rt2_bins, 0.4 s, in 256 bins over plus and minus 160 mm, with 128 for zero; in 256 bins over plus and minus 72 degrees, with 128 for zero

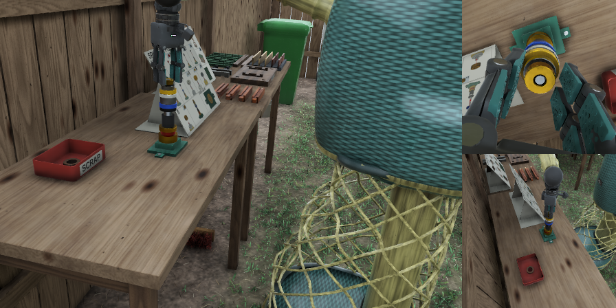R 587 216 1025, 0 0 -100, 41 91 0, 41. Base. Camera -53 1209 1304, 36 -84 -40, -91 -42 6

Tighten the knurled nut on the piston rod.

0 128 128 128 128 128 142 204 128 128 128
